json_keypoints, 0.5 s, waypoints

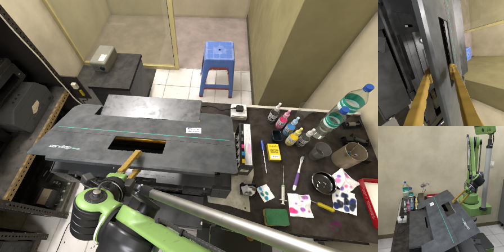R 383 460 350, 70 0 -71, 71 0 70, 38. Camera 180 242 958, 50 9 -86, 11 -99 -4
{"arm": {"points": [299.2, 459.8, 435.7, 362.3, 460.1, 329.5, 404.0, 460.3, 370.4]}}

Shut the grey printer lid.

{"arm": {"points": [272.9, 461.3, 358.3, 334.4, 461.4, 247.4, 389.4, 461.1, 308.4]}}
